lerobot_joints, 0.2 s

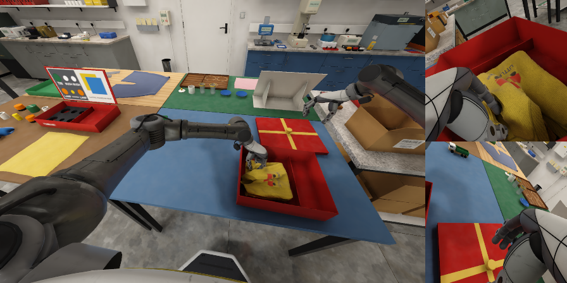R joints 62 63 -45 76 99 -68 -31, 748 -385 223, 0 0 -100, 62 79 0, 64, tips 12 11 134, 25 91 135, 6 91 135, -12 92 131. L joints 69 22 -75 89 93 -51 -18, 549 -134 42, -19 0 -98, 3 100 0, 9, tips 16 -33 134, 18 -69 135, 7 -47 77, -11 -45 68. Torso joints 747. Base. Head 9 46. Camera 137 10 627, 69 10 -72, 15 -99 0
{"right_j1.pos": 61.6, "right_j2.pos": 63.2, "right_j3.pos": -44.9, "right_j4.pos": 76.0, "right_j5.pos": 99.4, "right_j6.pos": -68.5, "right_j7.pos": -31.3, "right_grip.pos": 62, "right_thumb_x.pos": 12.0, "right_thumb_y.pos": 10.6, "right_thumb_z.pos": 134.0, "right_index_x.pos": 25.0, "right_index_y.pos": 90.9, "right_index_z.pos": 135.3, "right_middle_x.pos": 6.5, "right_middle_y.pos": 90.6, "right_middle_z.pos": 135.0, "right_ring_x.pos": -11.6, "right_ring_y.pos": 91.5, "right_ring_z.pos": 131.3, "left_j1.pos": 69.2, "left_j2.pos": 22.4, "left_j3.pos": -75.4, "left_j4.pos": 89.0, "left_j5.pos": 93.1, "left_j6.pos": -51.0, "left_j7.pos": -17.8, "left_grip.pos": 9, "left_thumb_x.pos": 15.6, "left_thumb_y.pos": -32.9, "left_thumb_z.pos": 134.4, "left_index_x.pos": 18.2, "left_index_y.pos": -68.9, "left_index_z.pos": 135.2, "left_middle_x.pos": 6.6, "left_middle_y.pos": -47.3, "left_middle_z.pos": 76.8, "left_ring_x.pos": -11.0, "left_ring_y.pos": -44.8, "left_ring_z.pos": 68.2, "t1.pos": 747.1, "forward.pos": 0.0, "left.pos": 0.0, "turn_left.pos": 0.0, "pan.pos": 8.5, "tilt.pos": 45.8}

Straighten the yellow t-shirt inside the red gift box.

{"right_j1.pos": 61.6, "right_j2.pos": 63.2, "right_j3.pos": -44.9, "right_j4.pos": 76.0, "right_j5.pos": 99.4, "right_j6.pos": -68.4, "right_j7.pos": -31.2, "right_grip.pos": 62, "right_thumb_x.pos": 12.5, "right_thumb_y.pos": 10.3, "right_thumb_z.pos": 134.0, "right_index_x.pos": 25.0, "right_index_y.pos": 91.1, "right_index_z.pos": 135.3, "right_middle_x.pos": 6.4, "right_middle_y.pos": 90.1, "right_middle_z.pos": 135.0, "right_ring_x.pos": -11.5, "right_ring_y.pos": 92.1, "right_ring_z.pos": 131.2, "left_j1.pos": 70.5, "left_j2.pos": 23.4, "left_j3.pos": -76.5, "left_j4.pos": 90.5, "left_j5.pos": 91.5, "left_j6.pos": -49.5, "left_j7.pos": -16.6, "left_grip.pos": 17, "left_thumb_x.pos": 14.9, "left_thumb_y.pos": -26.8, "left_thumb_z.pos": 134.7, "left_index_x.pos": 16.3, "left_index_y.pos": -74.0, "left_index_z.pos": 134.9, "left_middle_x.pos": 7.1, "left_middle_y.pos": -47.6, "left_middle_z.pos": 79.3, "left_ring_x.pos": -10.7, "left_ring_y.pos": -43.5, "left_ring_z.pos": 70.9, "t1.pos": 747.4, "forward.pos": 0.0, "left.pos": 0.0, "turn_left.pos": 0.0, "pan.pos": 8.5, "tilt.pos": 45.8}
